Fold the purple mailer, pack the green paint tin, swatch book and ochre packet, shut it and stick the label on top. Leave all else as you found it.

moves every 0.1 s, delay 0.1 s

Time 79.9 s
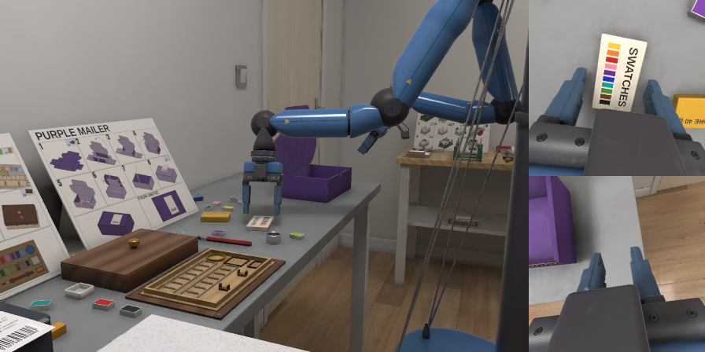C510 R592554683448582524541499591033e697514641 L502579550496597475401500517070e583508557

L499512497
hold
hold
L501499501500500500480
hold
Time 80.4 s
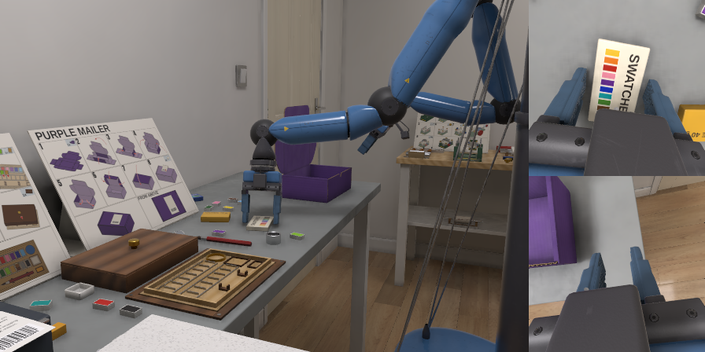C510 R592554683448582524541499591033e697514641 L502582550496597475401500517070e582507557

L500500500
hold
hold
hold
L500497501
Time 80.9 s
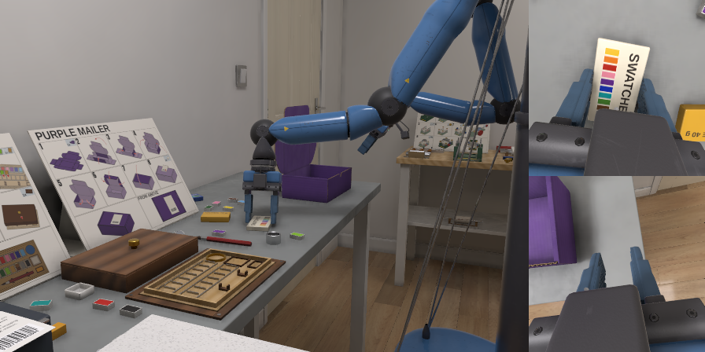C510 R592554683448582524541499591033e697514641 L502582550496597475401500517055e582507557

L501485504
L501472506
L501465506
L502464504
L501465501
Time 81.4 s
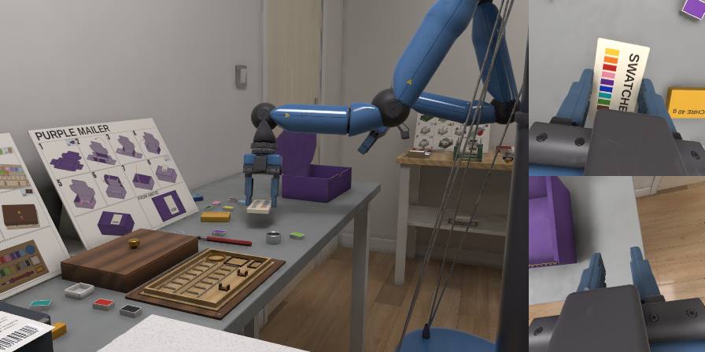C510 R592554683448582524541499591033e697514641 L502568552495597475401500517055e584509557

L500467500
L500480500
L500494500
hold
hold
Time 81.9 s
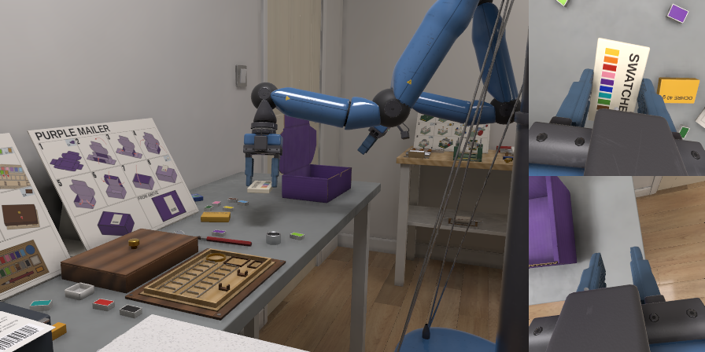C510 R592554683448582524541499591033e697514641 L502559552496597475401500517055e584508558

L508500520501502502500
L516499540501503505500
L521498547501504505500
L522498547502505505500
L523499546503505504500
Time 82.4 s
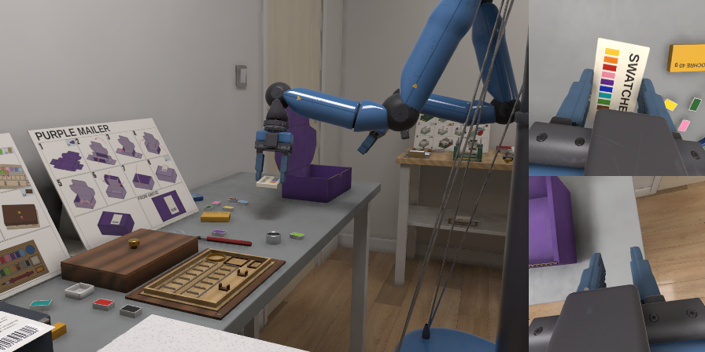C510 R592554683448582524541499591033e697514641 L509558569488596476403494522055e591511561

L523499545503504503500
L522498544503505502500
L522498545503505502500
L524499546503505502500
L524499546503506501500
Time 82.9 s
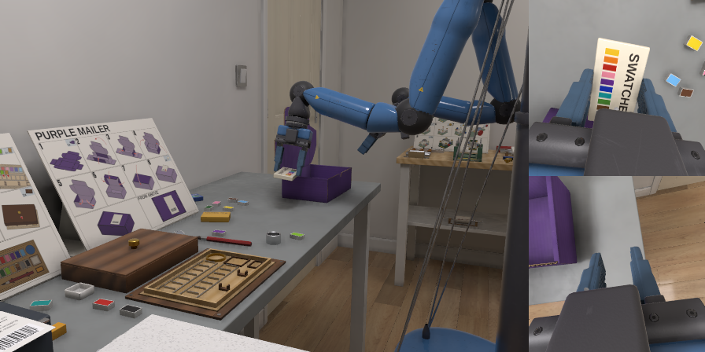C510 R592554683448582524541499591033e697514641 L523557597480597483406486531055e603515566

L523499545502505500500
L523498545502505500500
L524498545502505500500
L524499545502505499500
L523499545501505499500
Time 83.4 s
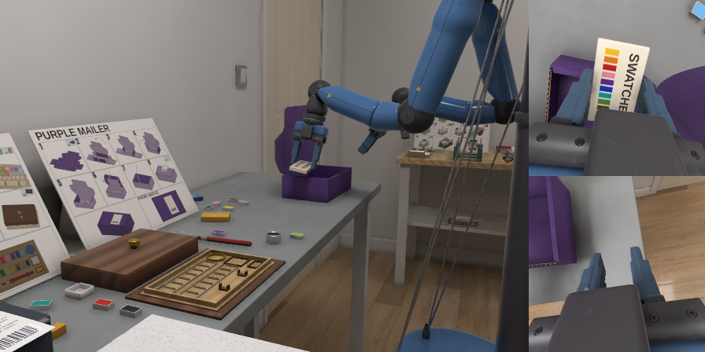C510 R592554683448582524541499591033e697514641 L536557623478597488410485540055e605514574

L523499545501504499500
L524499545500503498500
L525498545500503498500
L526497544500504498500
L525498539499503498500
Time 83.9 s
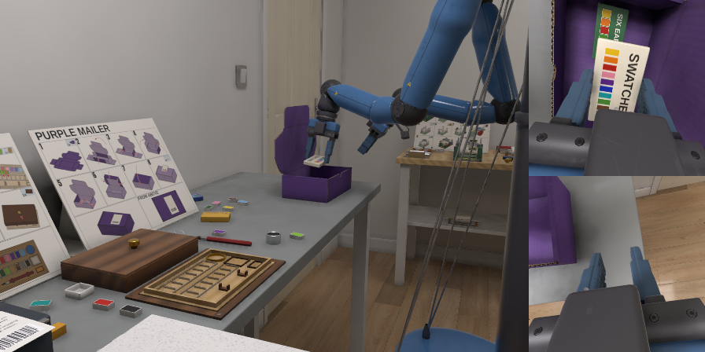C510 R592554683448582524541499591033e697514641 L550556648480597489412487546055e604509587

L516498523499502499500
hold
hold
L499500499
hold
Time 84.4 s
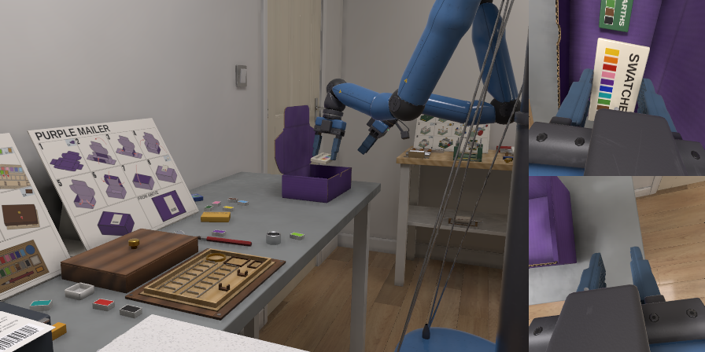C510 R592554683448582524541499591033e697514641 L554556654481598489413489548055e604507591

L500503500
L500520500497499498500
L500539500494498497500
L499546500493498496500
L499544501494498496500
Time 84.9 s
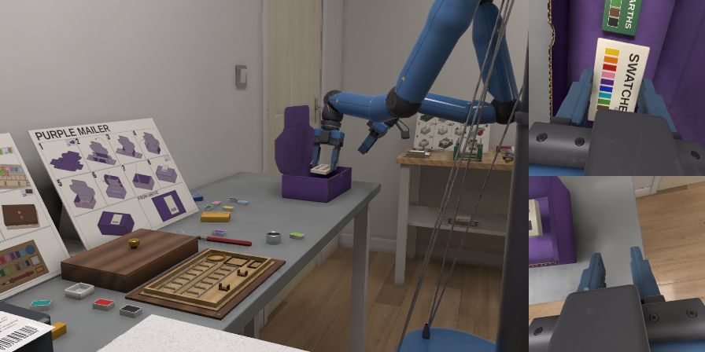C510 R592554683448582524541499591033e697514641 L554570654486597480411496546055e601504596

L500534501496499497500
L501522500499500499514
L501511499
hold
hold
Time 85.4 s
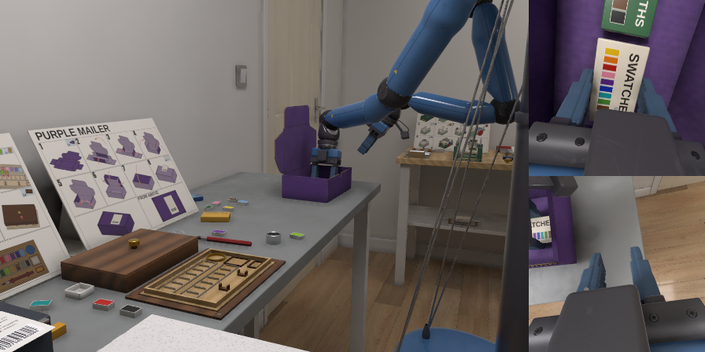C510 R592554683448582524541499591033e697514641 L554581654488597477411500546058e598499601

hold
hold
L500498501
L500486501
L500472500501500501500
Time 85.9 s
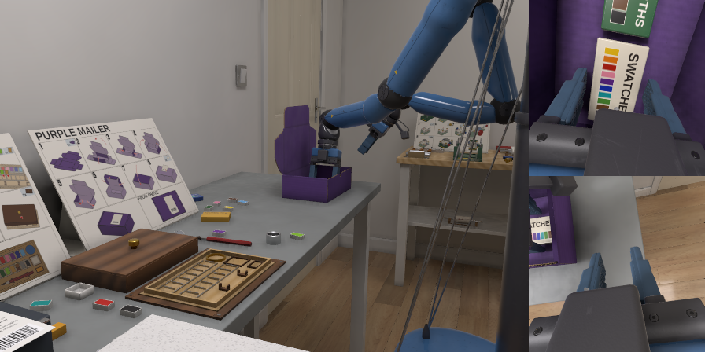C510 R592554683448582524541499591033e697514641 L554579654488597477411500546069e598500600

L500465499502500502500
L501465499504501502500
L500465499505501502500
L499466497505502503495
L491478484507508504500
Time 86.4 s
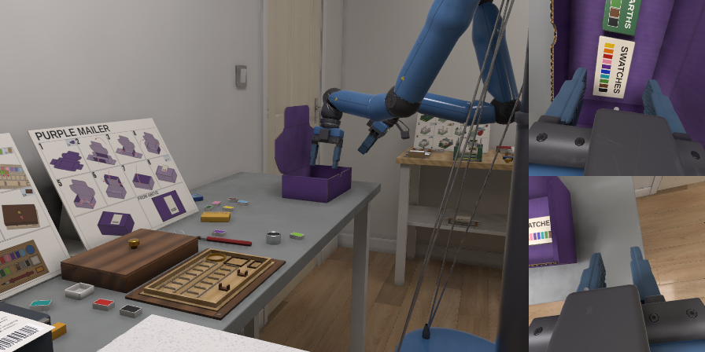C510 R592554683448582524541499591033e697514641 L554560654483598486412492547069e603506592

L482493468508514504500
L480497459508516505500
L481494456507516507500
L482491456505515508500
L482491457503515509500
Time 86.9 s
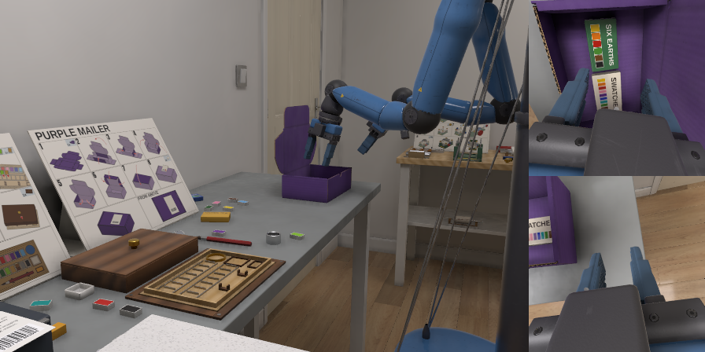C510 R592554683448582524541499591033e697514640 L544555632471596506431475568064e611516569

L480493458500514509500
L478495457498513509500
L476496457496513508500
L475497458495512508500
L474498458494511508500
